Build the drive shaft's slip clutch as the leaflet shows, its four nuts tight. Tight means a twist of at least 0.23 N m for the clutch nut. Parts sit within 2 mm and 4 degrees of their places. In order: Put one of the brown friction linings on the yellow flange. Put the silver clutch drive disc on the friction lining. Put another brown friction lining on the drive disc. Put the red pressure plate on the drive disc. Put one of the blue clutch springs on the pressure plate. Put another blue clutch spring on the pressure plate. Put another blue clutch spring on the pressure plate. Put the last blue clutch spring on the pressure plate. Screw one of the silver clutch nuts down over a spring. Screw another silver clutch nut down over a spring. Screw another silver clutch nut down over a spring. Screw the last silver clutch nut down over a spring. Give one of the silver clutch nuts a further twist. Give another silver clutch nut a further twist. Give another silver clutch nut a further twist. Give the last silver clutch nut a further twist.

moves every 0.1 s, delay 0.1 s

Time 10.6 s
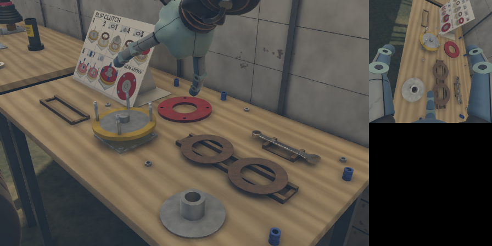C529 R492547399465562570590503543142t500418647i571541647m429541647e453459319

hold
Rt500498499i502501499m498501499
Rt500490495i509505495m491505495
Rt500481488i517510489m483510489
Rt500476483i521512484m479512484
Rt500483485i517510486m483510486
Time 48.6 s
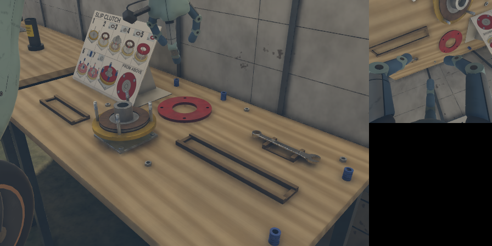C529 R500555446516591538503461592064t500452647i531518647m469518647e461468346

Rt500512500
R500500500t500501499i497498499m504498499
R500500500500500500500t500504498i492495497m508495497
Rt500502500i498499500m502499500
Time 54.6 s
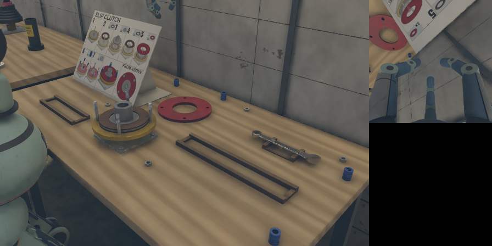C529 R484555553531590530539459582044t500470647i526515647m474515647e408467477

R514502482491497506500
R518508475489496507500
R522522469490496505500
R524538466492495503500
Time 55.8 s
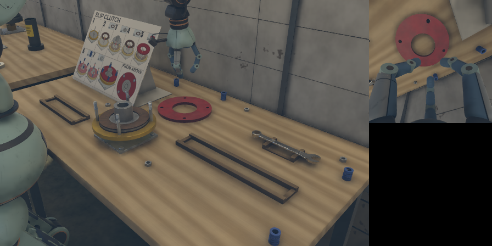C529 R502603524506600507530491595044t500470647i526515647m474515647e438489485

R503536494499499503500
R502523497
R500511499
hold
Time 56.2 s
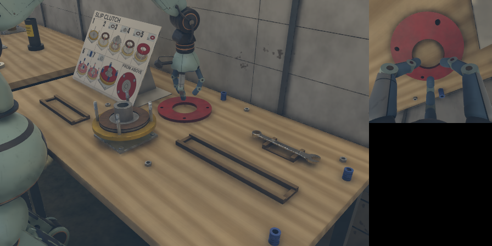C529 R504619522502600506529494596044t500470647i526515647m474515647e445499488

R500500500
R500500500
R500501500
R499509499
R498518498
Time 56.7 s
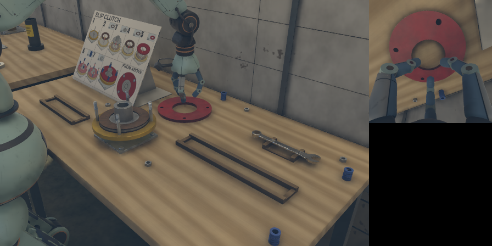C529 R504620521502600506529494596044t500470647i526515647m474515647e446499488

R498522498
R498522498
R499517499
R499511500
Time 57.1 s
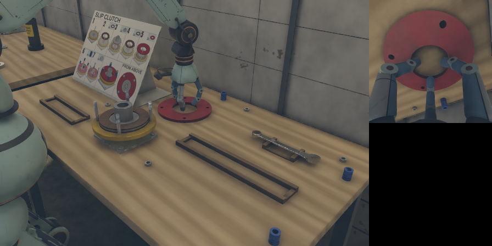C529 R503629521502600506529494596044t500470647i526515647m474515647e448504489

R500505500
hold
R500505501500500500500
hold
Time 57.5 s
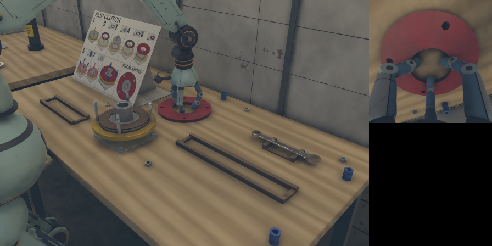C529 R503631520502600505529495596044t500471646i526515647m474515647e449505490

Rt500499501
hold
Rt500493502i507504502m493504502
Rt500475505i521512504m479512504
Rt500460505i533519503m469518503
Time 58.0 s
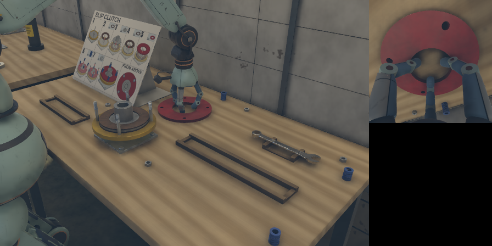C529 R503631520502600504529495596046t500470646i527516647m473516647e449505490

Rt500455502i534520500m462522500
Rt500457499i533519499
Rt500457497m465521499
Rt500449493i539524495m454528493
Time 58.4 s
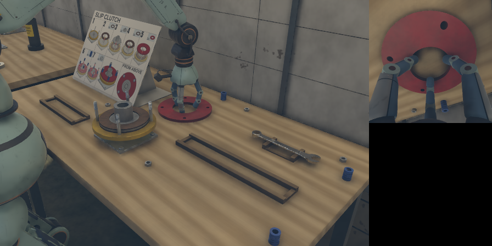C529 R503629521502600505529495596057t500463652i532517651m469517651e449505490

Rt500444490i545528492m448531488
Rt500440486i550531488m442535482
R499510497t500438485i556534484m437538478
R499507497t500436482i562538479m433542472
